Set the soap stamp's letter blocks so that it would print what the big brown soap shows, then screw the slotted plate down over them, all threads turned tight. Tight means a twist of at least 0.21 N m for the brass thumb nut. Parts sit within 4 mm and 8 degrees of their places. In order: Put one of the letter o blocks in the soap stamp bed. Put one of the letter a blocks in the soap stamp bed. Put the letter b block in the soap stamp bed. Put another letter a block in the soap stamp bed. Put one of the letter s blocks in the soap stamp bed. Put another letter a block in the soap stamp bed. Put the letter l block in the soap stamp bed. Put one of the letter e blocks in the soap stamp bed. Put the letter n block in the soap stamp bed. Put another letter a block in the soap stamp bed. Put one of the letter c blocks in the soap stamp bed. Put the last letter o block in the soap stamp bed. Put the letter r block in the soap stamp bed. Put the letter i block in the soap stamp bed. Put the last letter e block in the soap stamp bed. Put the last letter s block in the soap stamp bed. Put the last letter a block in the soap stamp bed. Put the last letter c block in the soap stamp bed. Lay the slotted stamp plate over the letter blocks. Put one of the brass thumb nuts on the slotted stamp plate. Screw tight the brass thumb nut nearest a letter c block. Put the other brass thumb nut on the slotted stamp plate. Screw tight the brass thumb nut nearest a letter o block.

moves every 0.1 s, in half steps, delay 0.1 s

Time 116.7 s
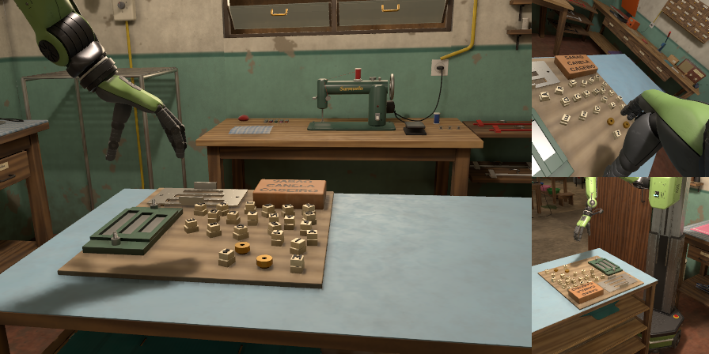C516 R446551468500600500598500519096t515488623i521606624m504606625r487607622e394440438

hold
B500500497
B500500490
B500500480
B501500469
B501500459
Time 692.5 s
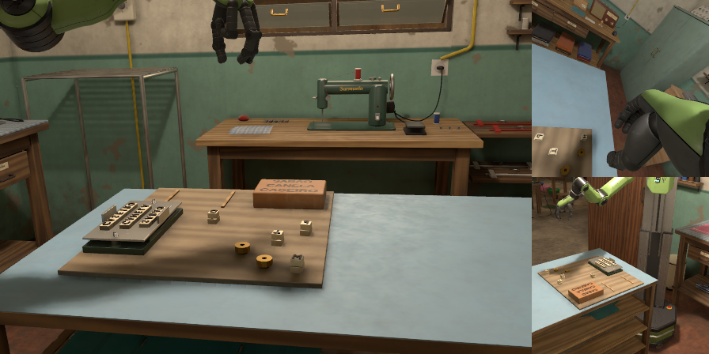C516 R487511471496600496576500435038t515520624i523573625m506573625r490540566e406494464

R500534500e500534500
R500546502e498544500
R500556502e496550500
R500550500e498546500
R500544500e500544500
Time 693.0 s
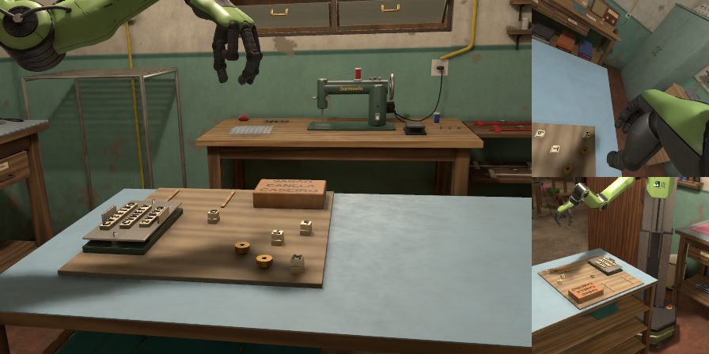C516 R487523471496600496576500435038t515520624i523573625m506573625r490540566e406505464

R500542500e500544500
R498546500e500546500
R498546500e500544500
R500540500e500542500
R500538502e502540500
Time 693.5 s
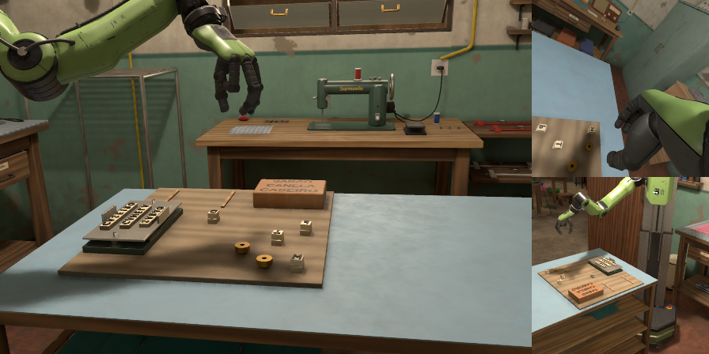C516 R487535470496600496576500435038t515520624i523573625m506573625r490540566e406517464

R500540502e500540500
R500538502e500538500
R500528500e504534500
R500512500e504522500
hold
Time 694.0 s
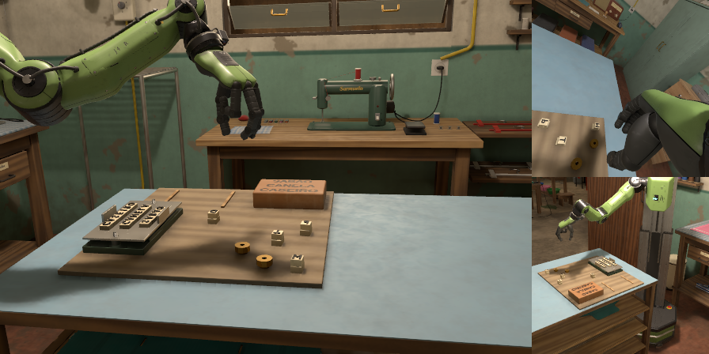C516 R487544471496600496576500435038t515520624i523573625m506573625r490540566e406526464

hold
hold
hold
R500528502500498500500
R502556502
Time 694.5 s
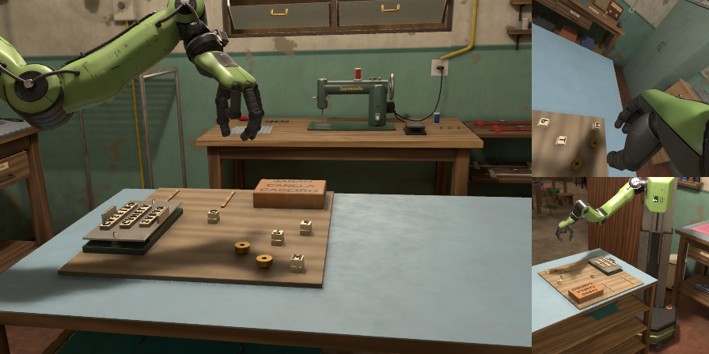C516 R487544471497600496576500435038t515520624i523573625m506573625r490540566e406527464

R504584502500494500500
R504602504500490500500
R504616504500486500500
R504620504500484500500
R504612504500482500500
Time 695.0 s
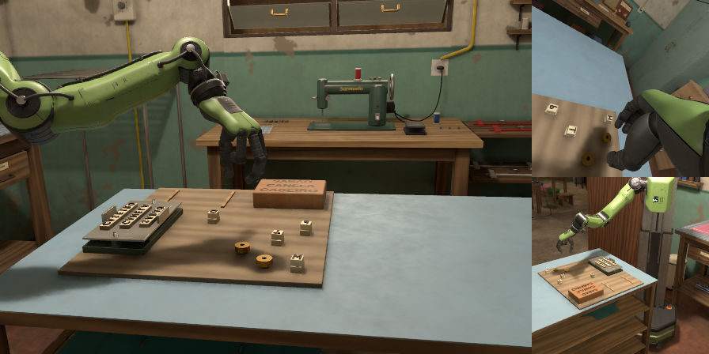C516 R488569471496600495581500442038t515520624i523573625m506573625r490540566e399535465

R504596502500482498500
R502576502500486498500
R498558500500490498500
R498530500500494498500
R500510502500498500500
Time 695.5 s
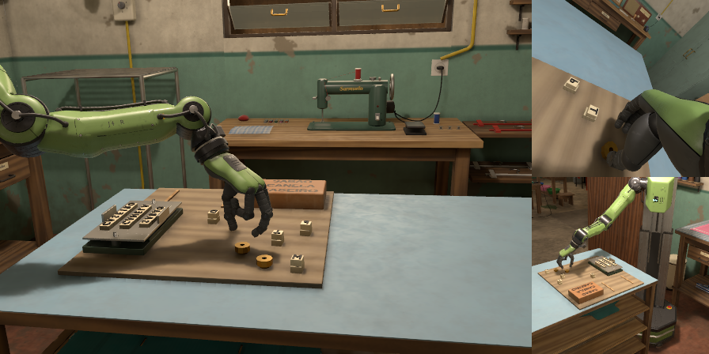C516 R489591471497600495588500453038t515520624i523573625m506573625r490540566e396539466

hold
hold
R494512494
R490524490
R490530492500498500500
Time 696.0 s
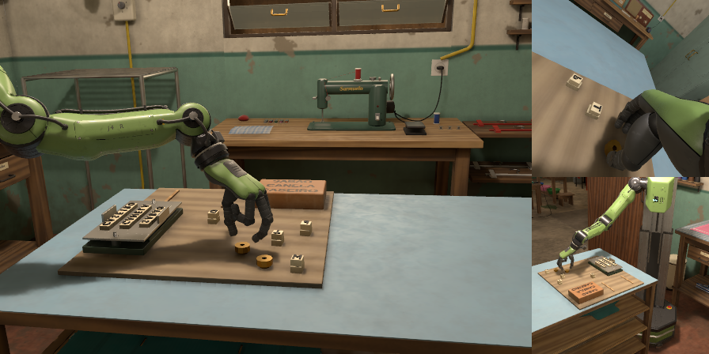C516 R488593471497600495588500453038t515520624i523573625m506573625r490540566e395539466

R496526498500496500500
R498516500
hold
hold
hold
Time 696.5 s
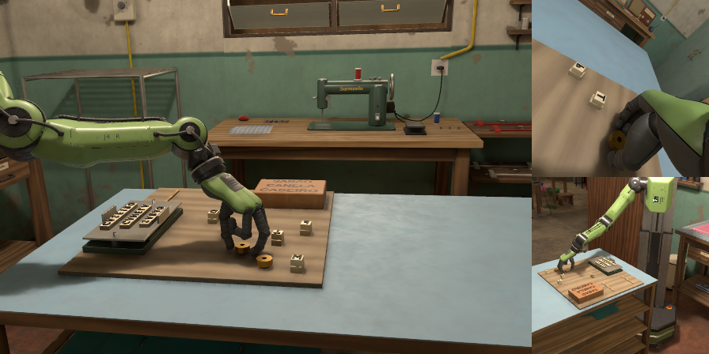C516 R487597470497600495589500455038t515520624i523573625m506573625r490540566e394540466

Rt500505500i500495500m500495500
hold
Rt500505500i500495500m500495500
Rt500504500i500495500m500495500
Rt500504500i500495500m500495500
Rt500504500i500495500m500495500
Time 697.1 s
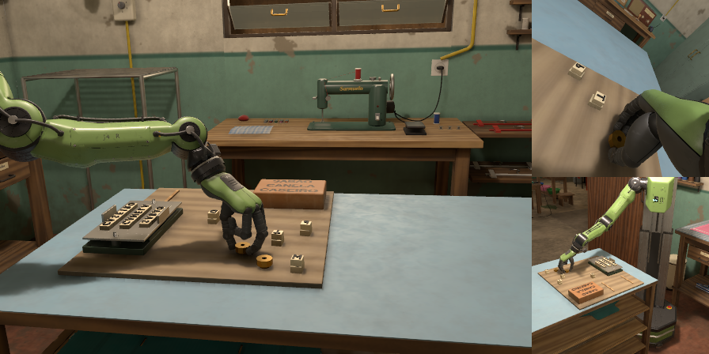C516 R487597470497600495589500455024t515526625i524566626m506565625r490540566e394540466

Rt500501500i500499500m500499500
Rt500508498i500497499m500497499r500500499
Rt501515496i499494498m500495497r500500497
Rt501518494i499492497m500492496
Rt501516495r500500497
Rt501517495i499490497m500492497r500500497
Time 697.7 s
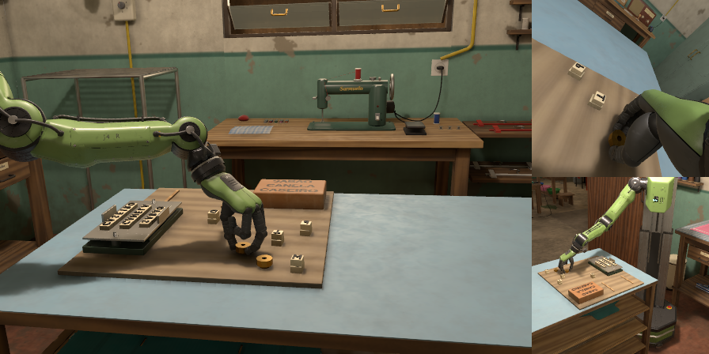C516 R487597470497600495589500455021t515529624i524565625m506564625r490540564e394540466

hold
Rr500500497
hold
R500488500500502500500t502517495m499492497r500501497
R500466500500506500500
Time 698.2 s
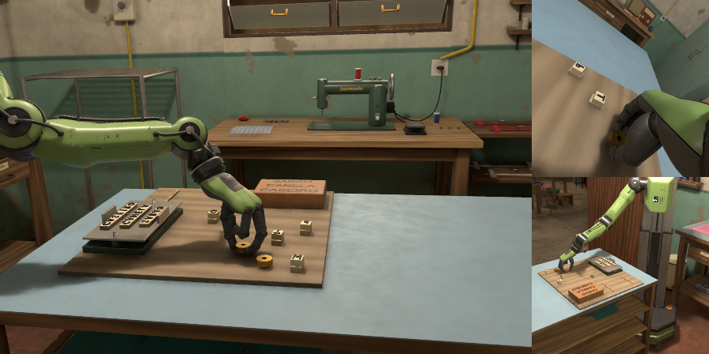C516 R487597470497600495589500455020t515529624i524564625m507564625r490540559e394540466

R496440500500512498500
R488422503500518500500r500501498
R460432504500520500500
R420464508500520500500
R390492509500518502500
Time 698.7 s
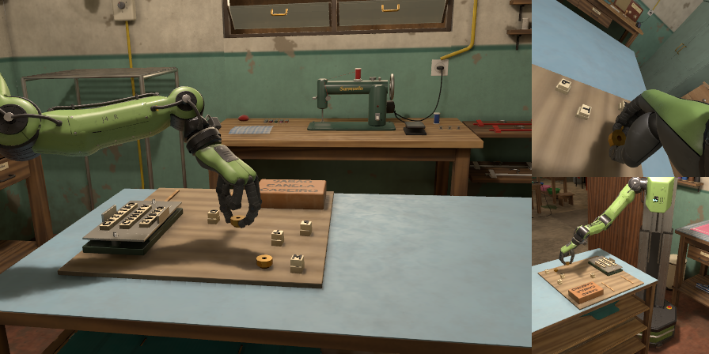C516 R481582471498600496582499443020t515529624i524564625m506564625r490542556e390541460

R384498510500516502500
R384500512500510502500
R383502514500506502500
R385504514500500502500
R387504513500492502500
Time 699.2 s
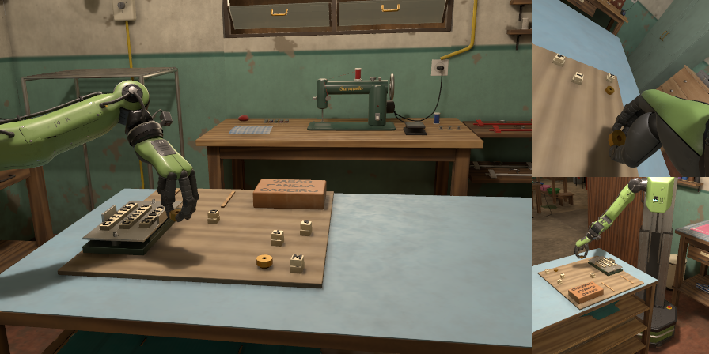C516 R451581474497600496576499435020t515529624i524564625m506564625r490542556e372546447

R395504513500484502500
R406504512500478502500
R430512509500474502500
R458526506500472502500
R480528505500476500500
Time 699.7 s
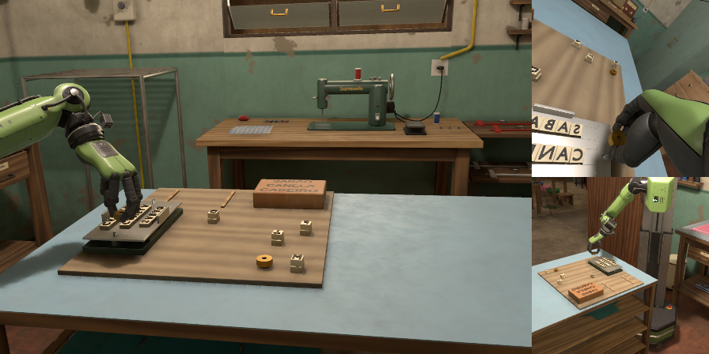C516 R428583476498600495586499449020t515529624i524564625m506564625r490542556e357543435

R492516504
R498506502
R500502502500500500500
hold
R498502502500498500500
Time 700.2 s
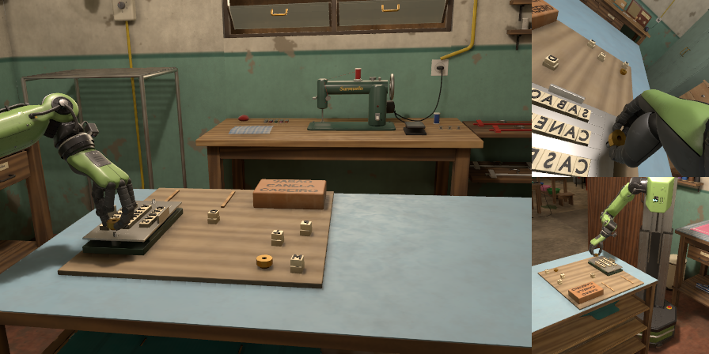C516 R426586476498600495590500457020t515529624i524564625m506564625r490542556e355543434

R496504500500496500500
R496508500500494500500
R498508500500494500500
R498510500500494500500
R500510500500494500500
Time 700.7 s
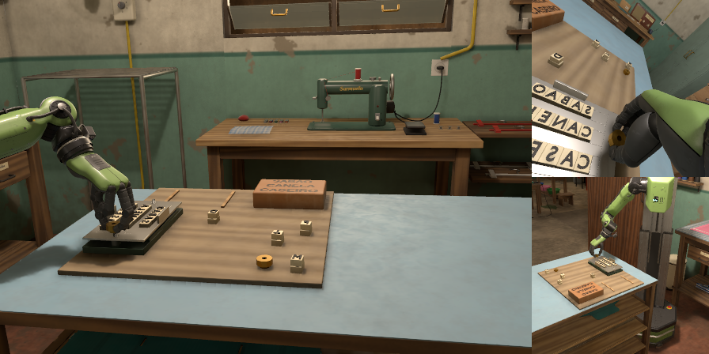C516 R426588476498600495592500461020t515529624i524564625m506564625r490542556e353542433

R500510500500494500500
hold
Rt503517495i498490497m500493498r500501500
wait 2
R500500500 B500500500
hold
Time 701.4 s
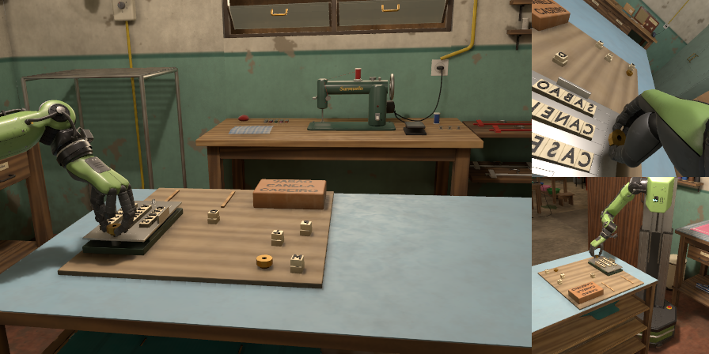C516 R426589476498600495593500464020t516529624i524564625m506563625r490543556e353542432

hold
hold
R500500500
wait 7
Rt502514496i498491498m500494498
R500502500t501506499i499496499m500498499
R498504500t500499500i500501500m500501500
Rt500498500i500502500m500502500
Rt500497500i500503500m500503500
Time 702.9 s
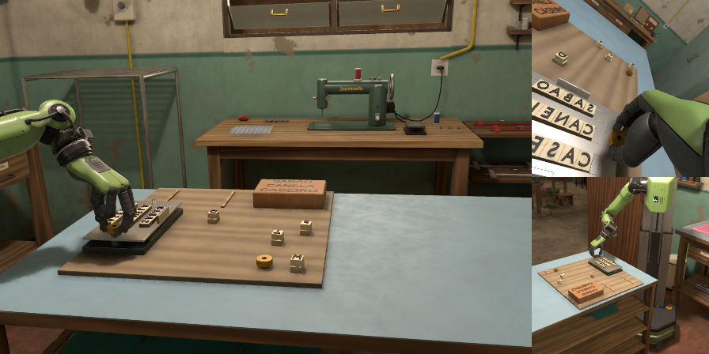C516 R426589476498600495593500464023t516528624i524566625m506565625r490543556e353542432

hold
hold
R500500500m500502500r500499503
Rr500499505
Rr500499505
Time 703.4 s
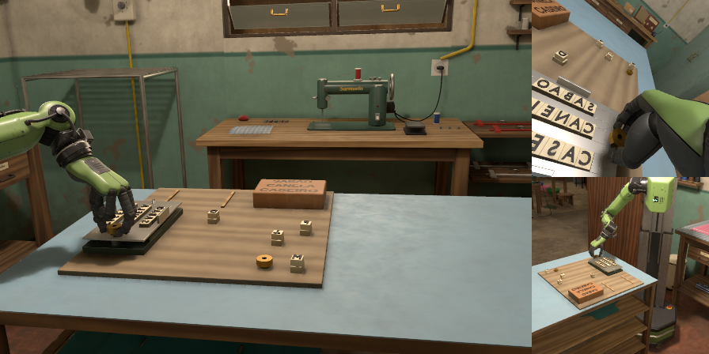C516 R426589476498600495593500464028t516525624i524568625m506568625r490542559e352542432

R500500502t499500500r500499505
R499498518506498498500r500499505
R496496536514496495500r500499504
R487496521510496496500
R477498489498498500500
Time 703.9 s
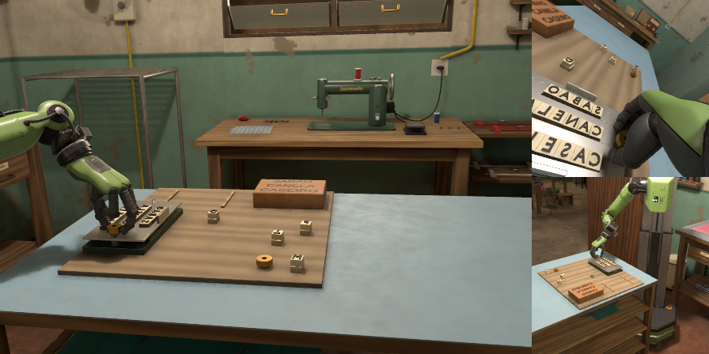C516 R425589480500600501594500466031t515525624i524568625m506574626r490541566e351543433

R476500465486500505500m500493498
R480500455482500507500m499489498
R500502460480502509500i498495499m499489497
R529502473480502507500i497491499m500496499
R540500502492500504500i499494499m500501500
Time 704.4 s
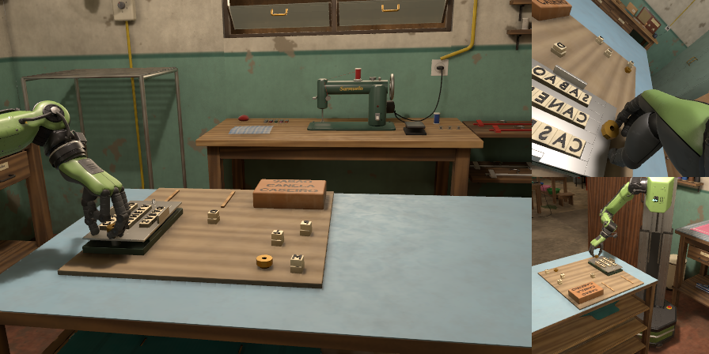C516 R425589471495599487594500466027t515525624i524569625m506565624r490541566e354541431

R537498526504500498500i500499500m500503501
R524498539514500495500m500503501
R516496547518500493500t506504500
R494496540520500491500t511508500i500501500
R469500526518500493500t509510499
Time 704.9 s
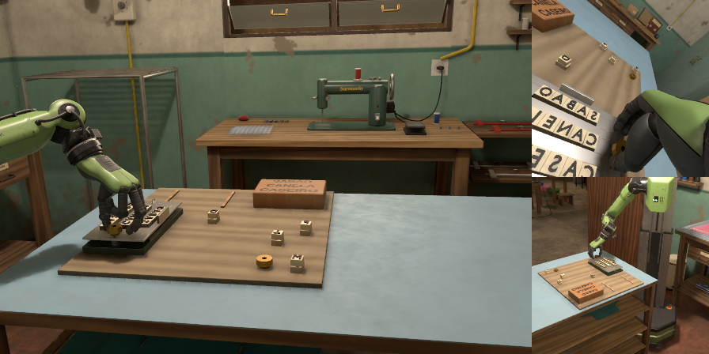C516 R429589481499600497594500466031t514523625i523568625m506569625r490541566e354545437

R458502498t502503500
R465498474496500500500t499500500
R474500457486500505500t497497500
R482502453480502507500t498498500m499491498
R502504460480502509500m499490497
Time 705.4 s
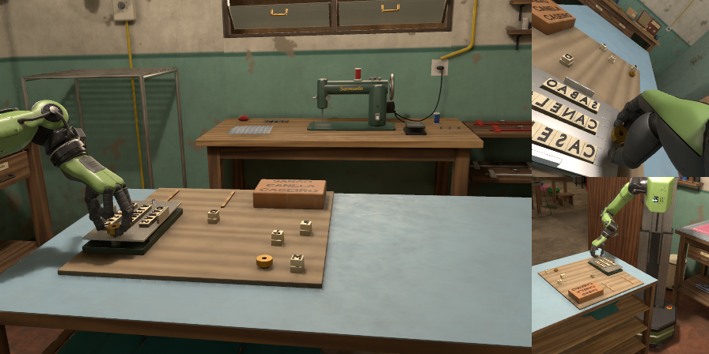C516 R423589475498600494594500466034t515525624i525576626m506571626r490541566e351539429

R529502473480502507500i498491499m500496499
R540498500492500504500m500501500
R537498526504500500500i500499500
R524500541514500495500
R514496547518500491500t506504500
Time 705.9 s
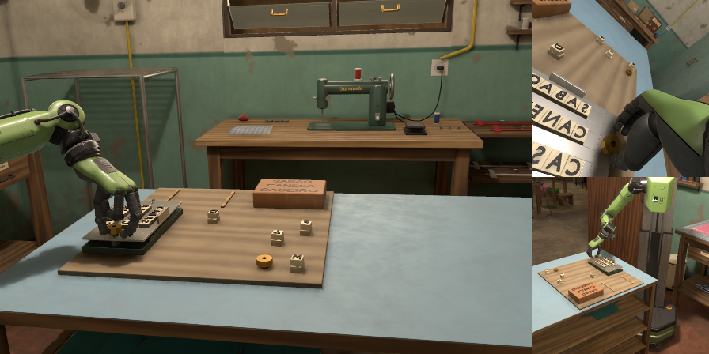C516 R429589475496599490594501466036t506517624i523568625m506569625r490541566e355544435

R494496540520500491500t511509500i500501500
R471500525518500493500t508511499
R460502498508500498500t502503500
R465498474496500500500t499500500
R474500459486502505500t497497500
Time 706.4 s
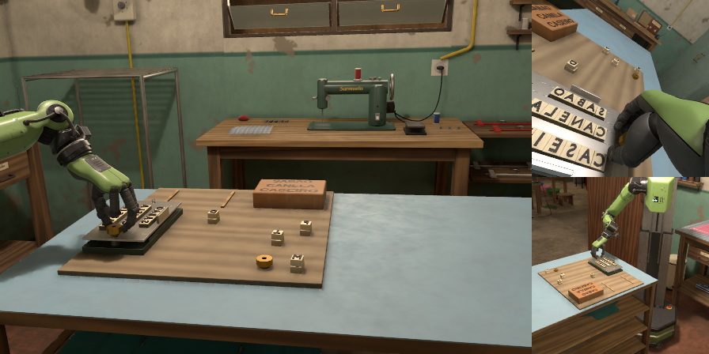C516 R424589480500600500594500467031t517527624i523569625m507576627r490541566e351542432

R482502453482502507500t498498500m499491498
R502502460480502509500i499495499m499490498
R529502473480500507500i498492499m500497499
R540500500492500504500i499495499m500501500
R535498526504500500500i500499500
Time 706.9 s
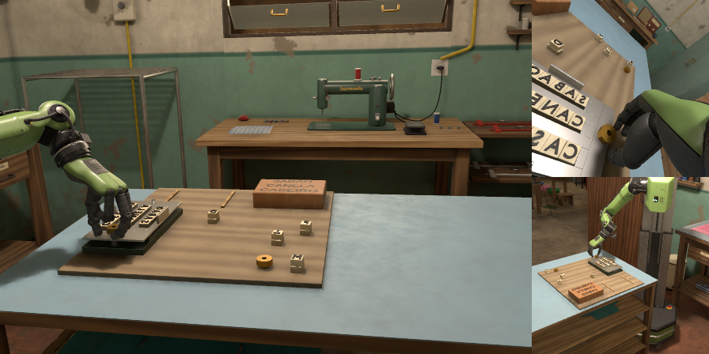C516 R427589472495599486594500466028t515524624i523568625m506568625r490541566e355542432

R524498541514500495500
R516496547518500491500t506504500i500501500
R496496540520500491500t510509500i500501500
R469500526518500493500t508511499
R458502498t502504499
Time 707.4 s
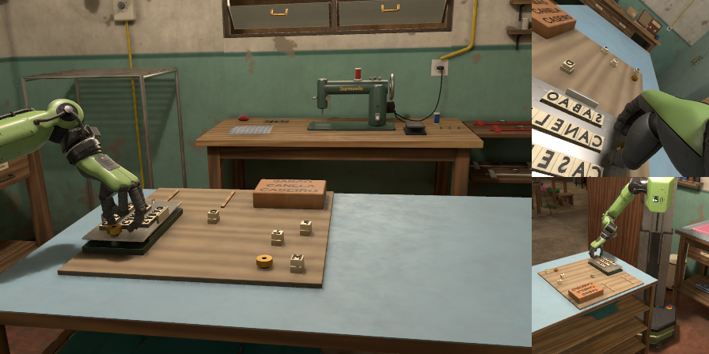C516 R427589482500600500594500466029t517525624i523569625m506569625r490541566e352545435

R465498474496500500500t499500500
R474500459486500507500t497497501
R482502453480502509500m499491498
R502502458480502509500t499499500i499495499m499490498
R529502471480502507500i498491499m500496500
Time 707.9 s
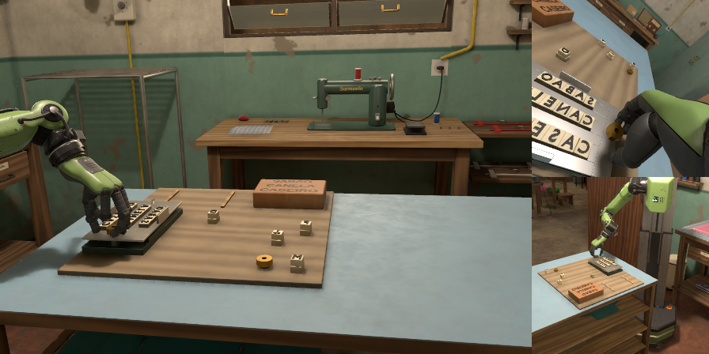C516 R423589473496599490594500466031t515524625i524572626m506568625r490541566e352539429

R531500486488500505500i499494499m500500501
R518500497494500502500i500499500m500502500
Ri500501500
Rm500501500
R498498500
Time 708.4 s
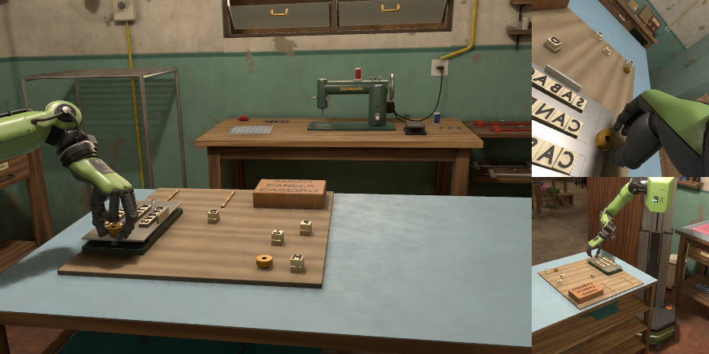C516 R427589471494599484594500466029t515525624i523568625m506569625r490541566e355541432

R509498514504500498500
R522500531510500496500
R522500543516500493500
R516498551518500493500t506504500
R496496542520500493500t511509500
